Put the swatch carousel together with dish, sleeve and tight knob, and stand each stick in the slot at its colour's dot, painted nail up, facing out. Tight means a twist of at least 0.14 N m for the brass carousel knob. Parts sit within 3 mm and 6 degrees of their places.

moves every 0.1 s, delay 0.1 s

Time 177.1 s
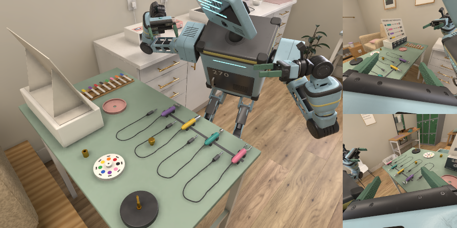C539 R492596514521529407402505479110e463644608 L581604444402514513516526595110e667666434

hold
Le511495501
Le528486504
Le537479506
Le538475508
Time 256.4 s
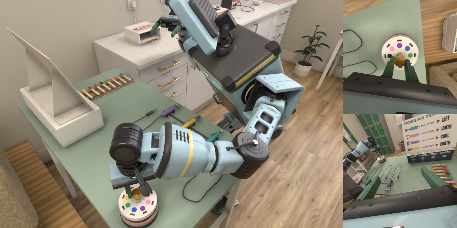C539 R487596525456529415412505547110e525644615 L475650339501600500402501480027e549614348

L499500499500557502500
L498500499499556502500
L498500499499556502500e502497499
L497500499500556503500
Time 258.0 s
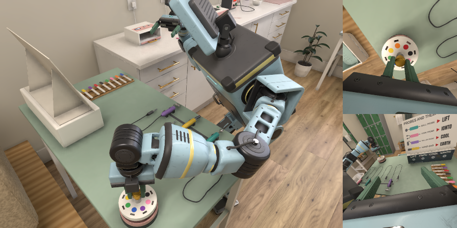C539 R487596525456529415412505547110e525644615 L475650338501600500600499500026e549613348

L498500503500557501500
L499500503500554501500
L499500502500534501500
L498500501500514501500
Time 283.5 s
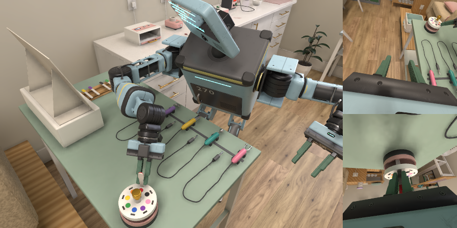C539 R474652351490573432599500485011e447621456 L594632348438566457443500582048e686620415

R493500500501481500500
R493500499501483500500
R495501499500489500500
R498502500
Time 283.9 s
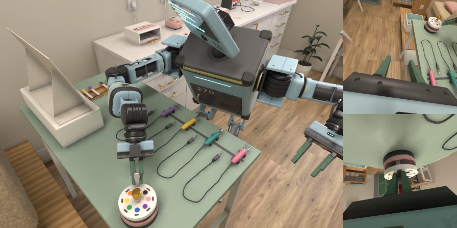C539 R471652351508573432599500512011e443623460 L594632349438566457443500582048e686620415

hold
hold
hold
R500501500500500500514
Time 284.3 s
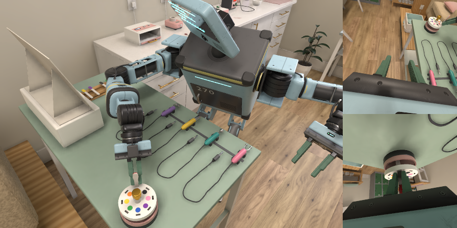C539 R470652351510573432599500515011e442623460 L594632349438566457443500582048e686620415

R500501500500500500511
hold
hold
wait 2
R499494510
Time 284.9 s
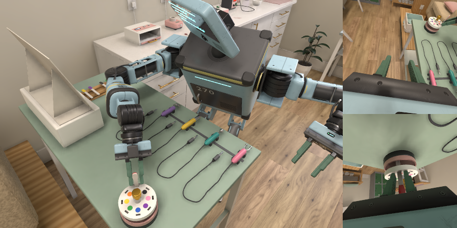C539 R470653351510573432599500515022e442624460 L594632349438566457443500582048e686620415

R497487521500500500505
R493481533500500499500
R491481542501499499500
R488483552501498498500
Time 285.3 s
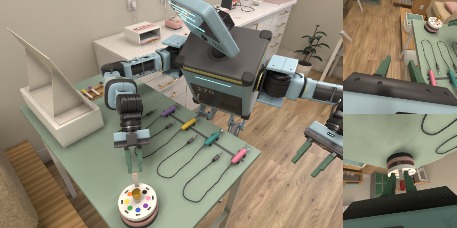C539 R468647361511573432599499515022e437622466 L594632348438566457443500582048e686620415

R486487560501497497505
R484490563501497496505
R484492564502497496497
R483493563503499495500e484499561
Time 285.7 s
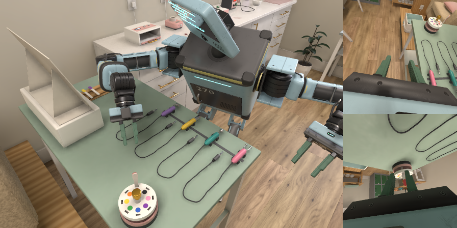C539 R462641387516572433598495519027e425621488 L593631349438566457443500582048e686620415

R482494563503502492500e489498564
R481494564505509485500
R480497563508516479500
R479498563510521475500
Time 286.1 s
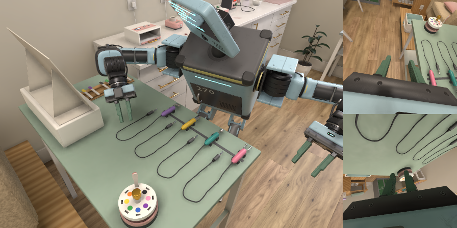C539 R454639414522573435597479510024e420621515 L594632349438566457443500582048e686620416

R479499562511523473500
R478500562512524472500
R477502562513525472500
R475504561513525473500
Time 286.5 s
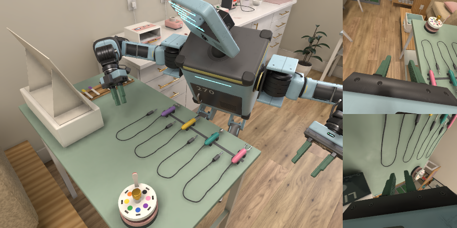C539 R445638441529573438579445472024e424621544 L594632349438566457443500582048e686620416

R474505560514525473500e529499553
R473506560515525472500e530501546
R473507559515525473500e529501538
R471510559516525473500
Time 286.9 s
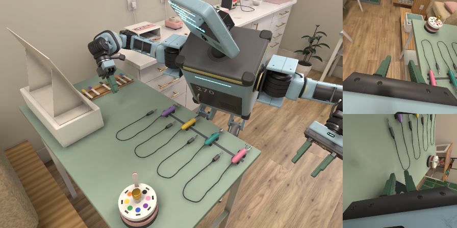C539 R434641466536572440536430438024e436621567 L594632349438566457443500582048e686620415

R471512558517524473500
R470514558518524474500
R469515557518525474500
R468517555518525475500
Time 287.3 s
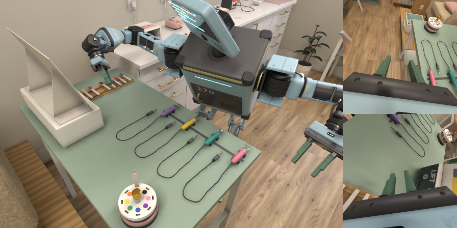C539 R422646491542571443484444419024e447619578 L594632349438566457443500582048e686620416

R468518554519524475500
R470518550518522477500e497495497
R472518544517519480500e494497494
R480517530514516484500e492499493
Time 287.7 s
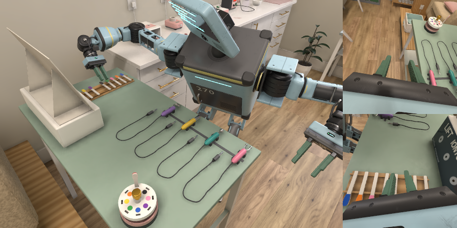C539 R409653514548569446442479421024e449615580 L594632349438566457443500582048e686620416

R489516517511512488500
R495512508507508493500
R498508502504505497500
R499504500502502499500
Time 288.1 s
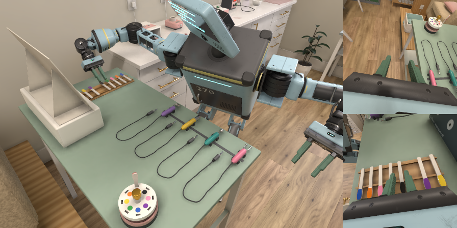C539 R404659520550568447428499430024e447614578 L594632348438566457443500582048e686620415

R500501500
hold
hold
hold
R504508496
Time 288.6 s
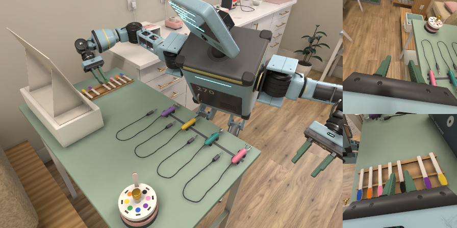C539 R404659520550568447428500431024e447614578 L594632349438566457443500582048e686620415

R507516493
R505517495500501500500
R502513498
R501507499
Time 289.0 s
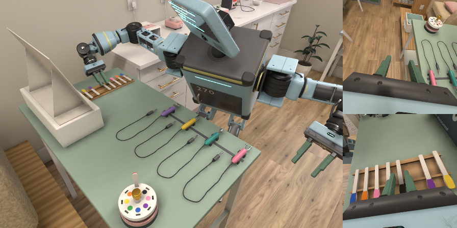C539 R406665518550568447427500432024e447614578 L594632348438566457443500582048e686620415

hold
hold
R500500500500500500476
hold
hold
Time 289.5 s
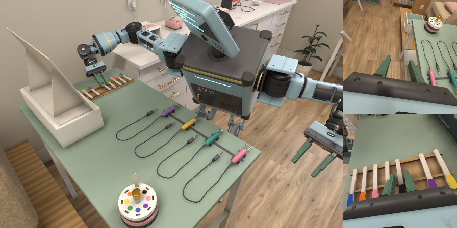C539 R406666518550568447427500432021e447614578 L594632348438566457443500582048e686620415

hold
hold
hold
R500488500
R501478497500499501500
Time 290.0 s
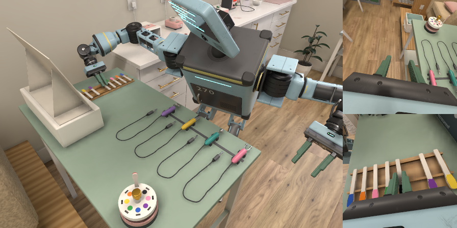C539 R406666518550568447427500432011e447614578 L594632349438566457443500582048e686620415

R509477482498497506500
R517481466495495511500
R523485453492493515500
R526487447491492517500e503504503
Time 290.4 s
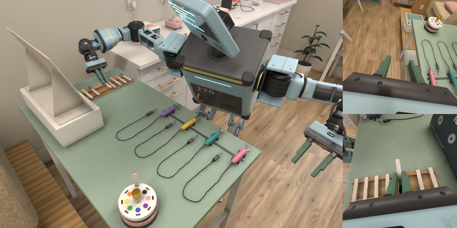C539 R411657508545572446432489428011e449613580 L594632348438566457443500582048e686620415

R528488444491491518500e498505499
R528488443492491519500e492505494
R527488443493491519500e486506489
R528489443493491519500
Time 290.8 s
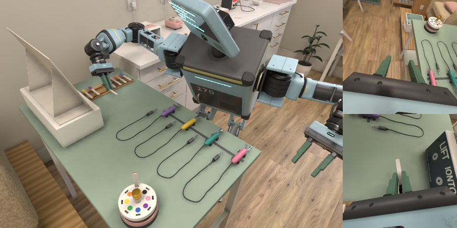C539 R423652484532576443448464422011e448614579 L594631349438566457443500582048e686620415

R528489443494491519500
R527490443495490519500
R527490443495490520500
R527490442495490520500
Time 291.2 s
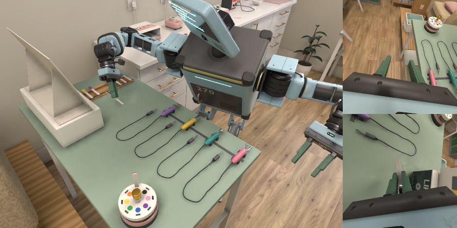C539 R435647460519579441473447420011e438617568 L594632349438566457443500582048e686620415

R528490443496490520500
R527490443498490520500
R527490443499490520500e475513418
R527490443499490520500
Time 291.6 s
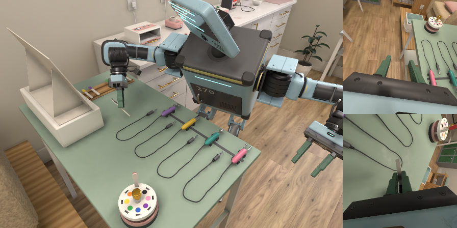C539 R447643435505580440502440420011e423624541 L594632349438566457443500582048e686620415

R528491443499490520500
R528492444500490520500
R528492444502490520500
R528492443503490520500
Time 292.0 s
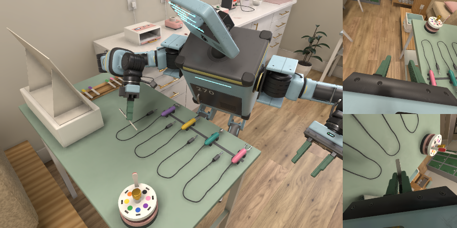C539 R459640411490579440531445422011e421625504 L593631349438566457443500582048e686621415

R528493443503490520500
R528494444503490520500
R528494444504490520500
R528495444505490520500
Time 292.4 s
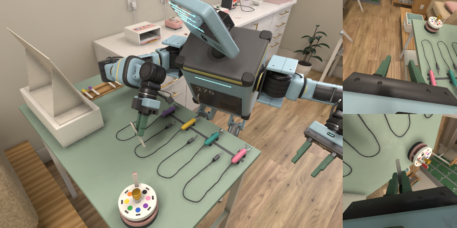C539 R471636386476577442556462427011e433619473 L594632348438566457443500582048e686621415

R527495444506490519500
R525496445506491518500
R516499451506492516500
R505502459505492513500
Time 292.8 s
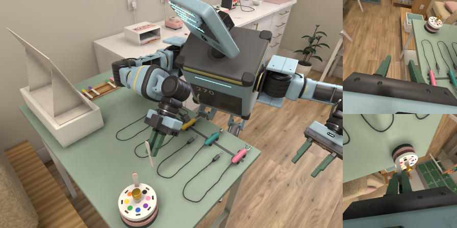C539 R483634362463574444573486433011e453611452 L594632348438566457443500582048e686621415

R492507467504492508500
R485511474503493505500
R487514485502496502500
R494514495
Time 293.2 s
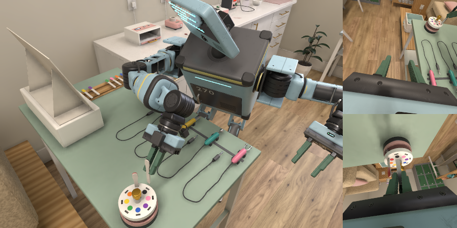C539 R480637349459573445580499440011e464610445 L593632348438566457443500582048e686621415

hold
hold
R499501500
hold
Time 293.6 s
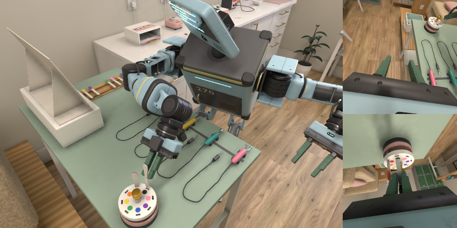C539 R479640349460573444581499441011e464611445 L594632349438566457443500582048e686621415

hold
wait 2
R500504500501501501500
R501508500501502501500
R501509500
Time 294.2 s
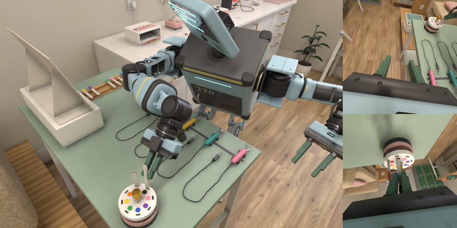C539 R479641349459573445580500440011e464612444 L594632349438566457443500582048e686621415

R500507500
R499504500
hold
R500500500
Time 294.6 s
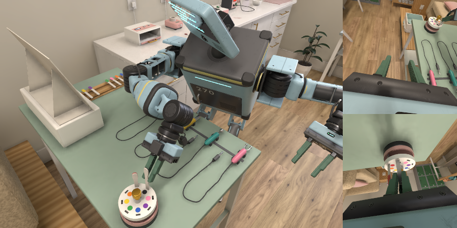C539 R479644349458573446579500439011e465613444 L594632349438566457443500582048e686621415

hold
R500501500
R500506500
R500512500
R500516500
R500516500
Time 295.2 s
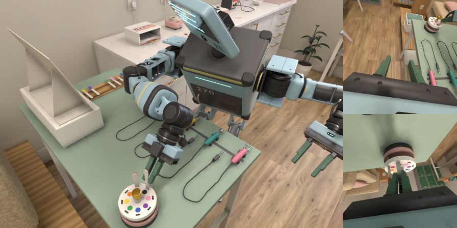C539 R479646349458573446579500439011e464614444 L594632349438566457443500582048e686621415

R501512500
R500508500500499500500
R498504501500493500500
R495502503500486500500
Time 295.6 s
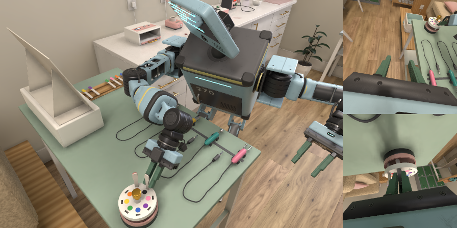C539 R480652349458573446580501440011e464617444 L594632348438566457443500582048e686621415

R493500504500482500500
R493500504501481499500
R493500503501481499500
R493500502500482500500
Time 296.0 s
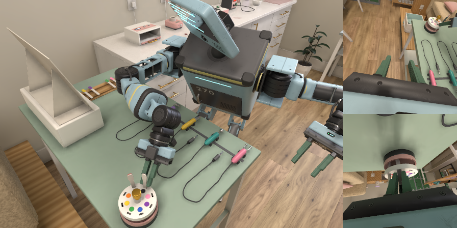C539 R477652350473573437592501460011e454618450 L593631349438566457443500582048e686621415

R493500502500482500500
R493500501500482500500
R493501501501482500500
R492501501501482500500
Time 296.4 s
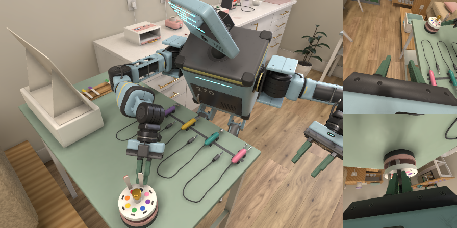C539 R474652351490573432599501487011e446620456 L594632349438566457443500582048e686621415

R492500500500482500500
R493500499500483499500
R496502499500489500500
R499503500
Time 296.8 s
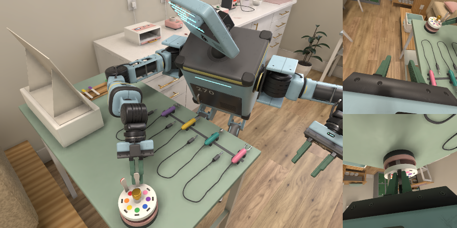C539 R471652351509573432599500513011e443622460 L594632349438566457443500582048e686621415

hold
hold
hold
R500501500501500500514
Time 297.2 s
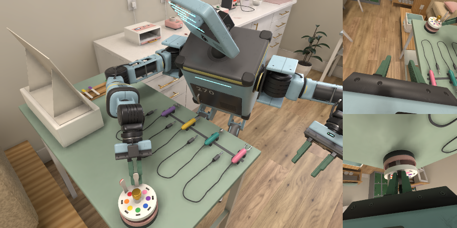C539 R470652351511573432599501516011e442623460 L594632349438566457443500582048e686621415

R500501500501500500511
hold
hold
hold
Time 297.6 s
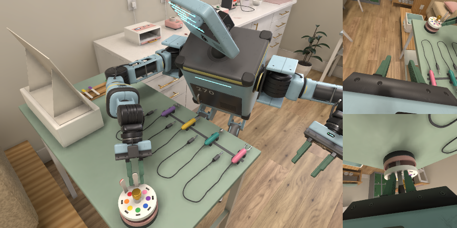C539 R470653351511573433599501516022e442623460 L594632348438566457443500582048e686621415

hold
R498494510
R496487521500500500505
R492481534500500499500
R490481544500499498497
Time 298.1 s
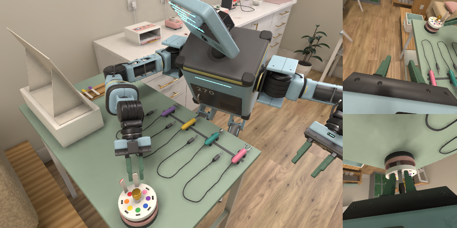C539 R470650355510573433599501516027e439622463 L594632348438566457443500582048e686621415

R485483553501498498500
R482486560501497497500
R481490563501497497500
R481492564501497496500
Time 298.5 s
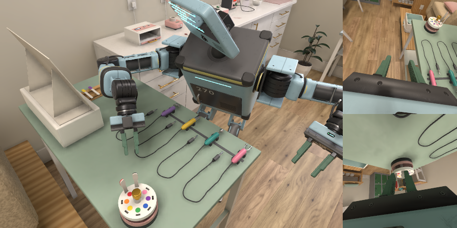C539 R464643377514573433598498518024e428620482 L594632348438566457443500582048e686621415

R481493565503500493500e484500565
R480494565504504489500e490498566
R480495564506512483500
R480497565509519477500
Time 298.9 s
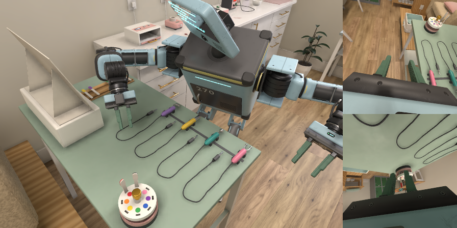C539 R456639404521573434598488517024e420620509 L594631348438566457443500582048e686620415

R481499565511522473500
R481500565511524472500
R480501564512524472500
R480502565513524473500
